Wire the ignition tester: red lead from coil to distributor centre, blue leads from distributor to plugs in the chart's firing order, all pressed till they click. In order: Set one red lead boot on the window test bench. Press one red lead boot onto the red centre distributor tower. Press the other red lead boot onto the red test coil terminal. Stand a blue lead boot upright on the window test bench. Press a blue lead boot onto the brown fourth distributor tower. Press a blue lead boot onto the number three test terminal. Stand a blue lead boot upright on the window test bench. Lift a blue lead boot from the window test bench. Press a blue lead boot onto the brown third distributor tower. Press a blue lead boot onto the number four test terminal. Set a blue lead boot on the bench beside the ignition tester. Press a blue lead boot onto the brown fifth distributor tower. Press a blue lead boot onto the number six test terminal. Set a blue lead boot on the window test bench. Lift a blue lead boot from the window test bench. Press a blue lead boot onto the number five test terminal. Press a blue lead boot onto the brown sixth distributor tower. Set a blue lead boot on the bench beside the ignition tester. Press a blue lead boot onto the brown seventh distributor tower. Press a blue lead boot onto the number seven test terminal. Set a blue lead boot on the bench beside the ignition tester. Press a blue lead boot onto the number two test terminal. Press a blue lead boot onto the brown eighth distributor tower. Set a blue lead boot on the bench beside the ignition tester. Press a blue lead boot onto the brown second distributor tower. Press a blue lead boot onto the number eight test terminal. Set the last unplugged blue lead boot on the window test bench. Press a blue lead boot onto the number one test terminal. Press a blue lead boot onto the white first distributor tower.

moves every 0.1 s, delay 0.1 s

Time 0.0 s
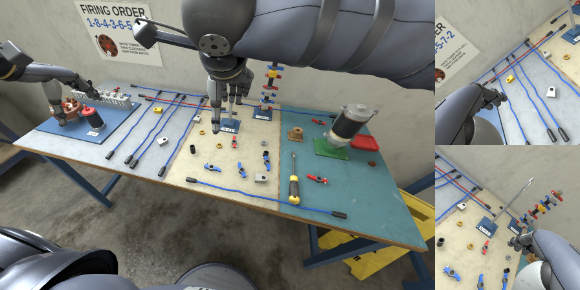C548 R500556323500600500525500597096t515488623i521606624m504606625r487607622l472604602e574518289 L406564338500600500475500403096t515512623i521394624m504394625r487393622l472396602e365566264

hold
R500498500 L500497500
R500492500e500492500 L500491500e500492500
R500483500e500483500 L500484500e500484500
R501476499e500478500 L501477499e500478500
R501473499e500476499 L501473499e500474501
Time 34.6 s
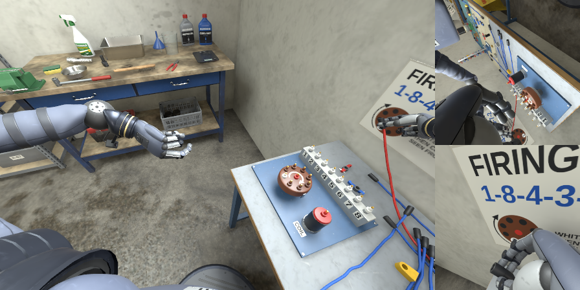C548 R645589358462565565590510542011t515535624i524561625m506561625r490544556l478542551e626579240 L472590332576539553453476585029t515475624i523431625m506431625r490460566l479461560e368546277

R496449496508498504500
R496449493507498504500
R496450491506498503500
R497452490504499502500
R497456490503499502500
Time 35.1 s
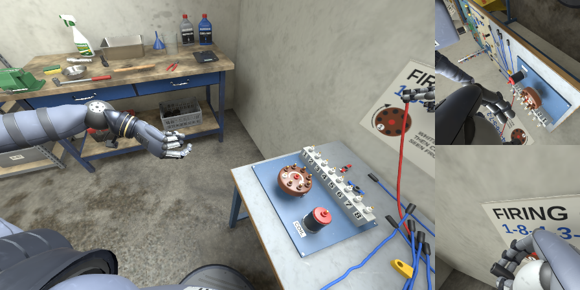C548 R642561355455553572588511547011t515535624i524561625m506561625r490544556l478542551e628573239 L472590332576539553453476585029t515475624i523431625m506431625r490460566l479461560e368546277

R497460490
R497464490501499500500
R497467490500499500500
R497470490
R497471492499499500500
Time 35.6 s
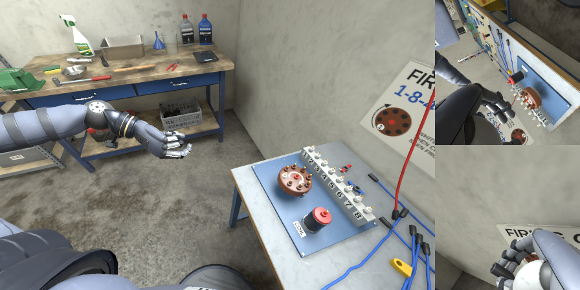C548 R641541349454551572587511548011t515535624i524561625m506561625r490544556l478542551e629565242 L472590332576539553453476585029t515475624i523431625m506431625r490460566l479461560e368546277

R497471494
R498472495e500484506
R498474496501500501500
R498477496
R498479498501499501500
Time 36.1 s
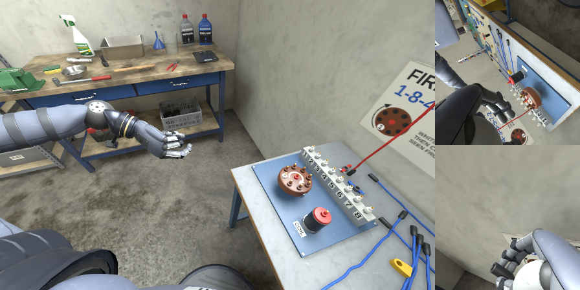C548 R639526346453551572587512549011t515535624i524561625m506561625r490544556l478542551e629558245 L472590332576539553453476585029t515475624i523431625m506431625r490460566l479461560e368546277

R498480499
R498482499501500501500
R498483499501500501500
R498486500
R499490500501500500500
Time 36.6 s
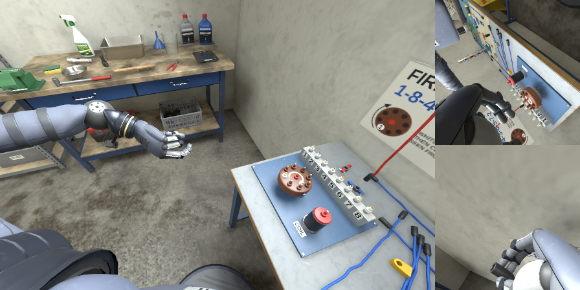C548 R638516346451549572586512550011t515535624i524561625m506561625r490544556l478542551e628553249 L472590332576539553453476585029t515475624i523431625m506431625r490460566l479461560e368546277

R499495500501500500500
R500498500
hold
Rt503522491i497487495m500490496
hold
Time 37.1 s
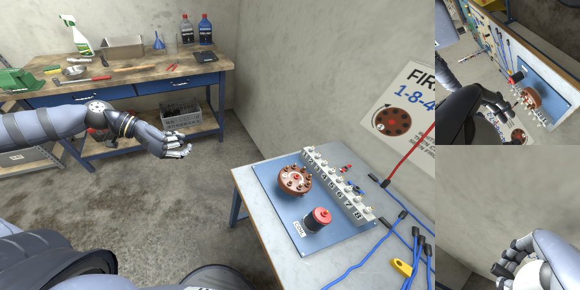C548 R638514346451548573586512550011t515535624i524561625m506561625r490544556l478542551e628552250 L472590332576539553453476585029t515475624i523431625m506431625r490460566l479461560e368546277

hold
hold
hold
hold
hold
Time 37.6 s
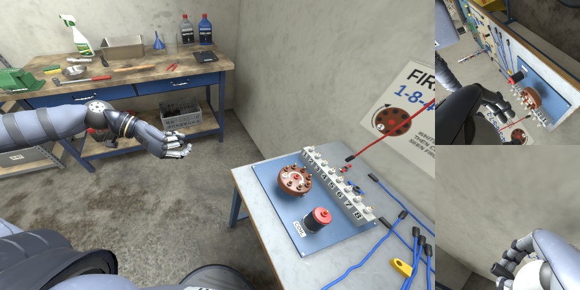C548 R638514346451548573586512550011t515535624i522561625m507561625r490544556l478542551e628552250 L472590332576539553453476585029t515475624i523431625m506431625r490460566l479461560e368546277

hold
hold
hold
hold
hold
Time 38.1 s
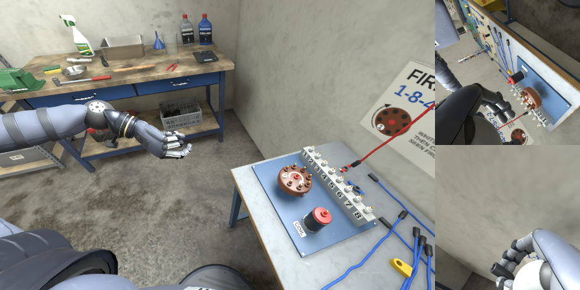C548 R638514346451548573586512550011t515535624i522561625m507561625r490544556l478542551e628552250 L472590332576539553453476585029t515475624i523431625m506431625r490460566l479461560e368546277

hold
hold
hold
hold
hold
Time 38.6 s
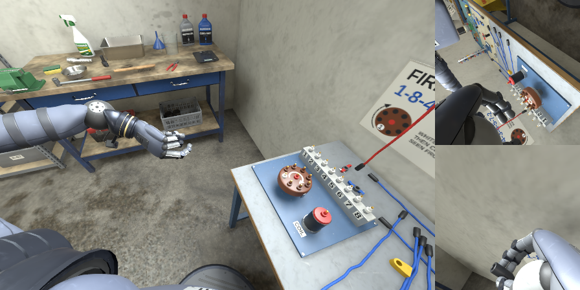C548 R638514346451548573586512550011t515535624i522561625m507561625r490544556l478542551e628552250 L472590332576539553453476585029t515475624i523431625m506431625r490460566l479461560e368546277

hold
hold
hold
hold
hold
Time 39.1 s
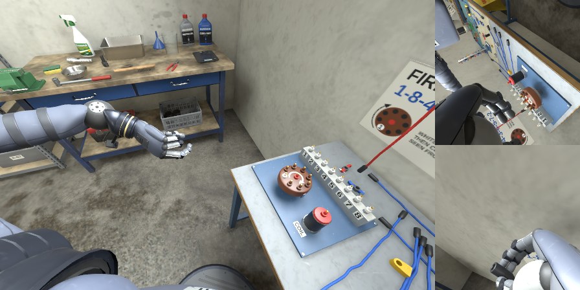C548 R638514346451548573586512550011t515535624i522561625m507561625r490544556l478542551e628552250 L472590332576539553453476585029t515475624i523431625m506431625r490460566l479461560e368546277

hold
hold
hold
hold
hold
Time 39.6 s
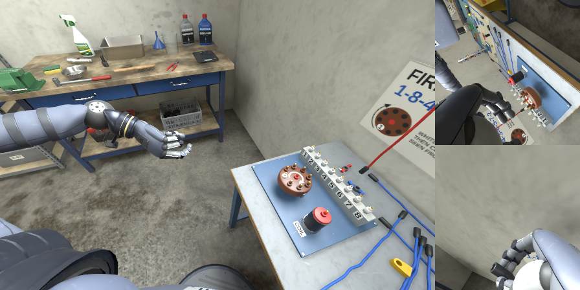C548 R638514346451548573586512550011t515535624i522561625m507561625r490544556l478542551e628552250 L472590332576539553453476585029t515475624i523431625m506431625r490460566l479461560e368546277

hold
hold
hold
hold
hold
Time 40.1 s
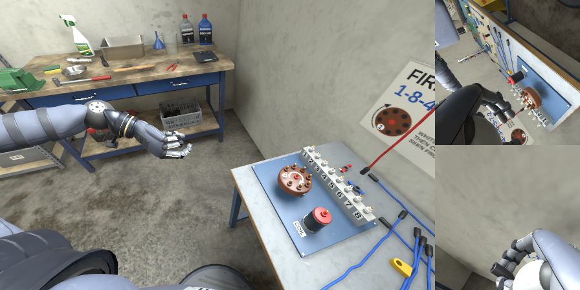C548 R638514346451548573586512550011t515535624i522561625m507561625r490544556l478542551e628552250 L472590332576539553453476585029t515475624i523431625m506431625r490460566l479461560e368546277

hold
hold
hold
hold
hold
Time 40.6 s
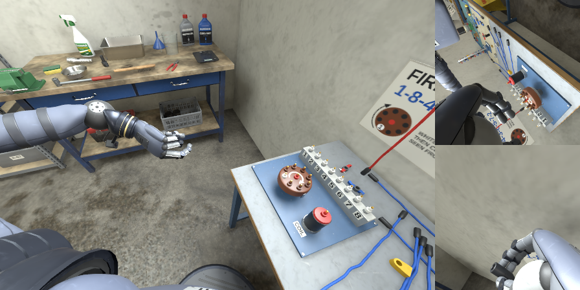C548 R638514346451548573586512550011t515535624i522561625m507561625r490544556l478542551e628552250 L472590332576539553453476585029t515475624i523431625m506431625r490460566l479461560e368546277

hold
hold
hold
hold
Rt503521492i499488496m499489495
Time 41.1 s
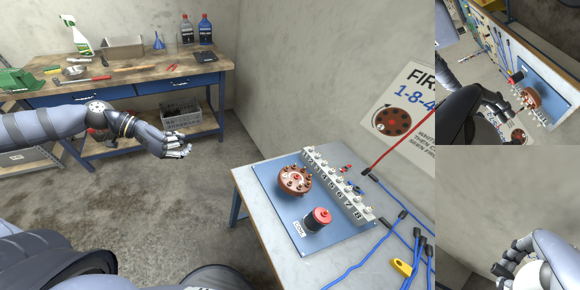C548 R638514346451548573586512550011t515535624i522561625m507561625r490544556l478542551e628552250 L472590332576539553453476585029t515475624i523431625m506431625r490460566l479461560e368546277

hold
hold
hold
hold
hold
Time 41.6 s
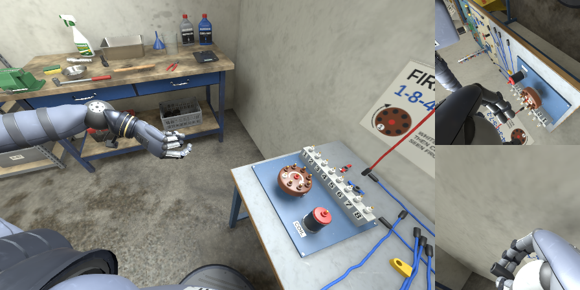C548 R638514346451548573586512550011t515535624i523560625m506561625r490544556l478542551e628552250 L472590332576539553453476585029t515475624i523431625m506431625r490460566l479461560e368546277

L499500500
L496500501500499500500
L492500501499498501500
L489500501499498501500
L486500502499497501500
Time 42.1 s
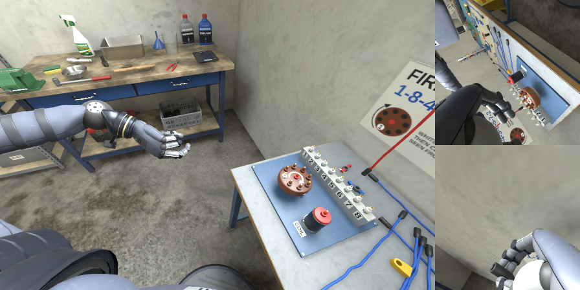C548 R638514346451548573586512550011t515535624i523560625m506561625r490544556l478542551e628552250 L469590332575540554452477584029t515475624i523431625m506431625r490460566l479461560e367548275

L483501502498497501500
L481502502497496501500
L481503501497496501500
L481504500496496501500e497514485
L482505500495496500500
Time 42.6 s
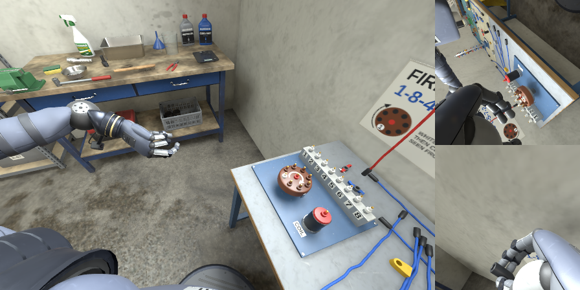C548 R638514346451548573586512550011t515535624i523560625m506561625r490544556l478542551e628552250 L460591333570543557447479582029t515475624i523431625m506431625r490460566l479461560e364553267

L485506499495497499500
L488508498494498499500e500514491
L492510497493498499500e504544491
L497510497494499499500e507549494
L504513496493501498500e511548501
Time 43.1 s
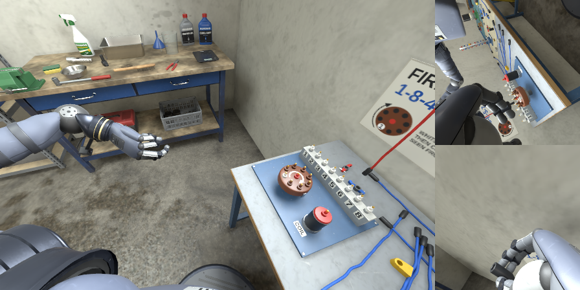C548 R638514346451548573586512550011t515535624i523560625m506561625r490544556l478542551e628552250 L452595332568548555442488581029t515475624i523431625m506431625r490460566l479461560e364567262

L509512497492503498500e513540507
L513510497493504499500e515534511
L518509497494505500500e517532515
L521508497494506501500e519529519
L524506497495508501500e521526522
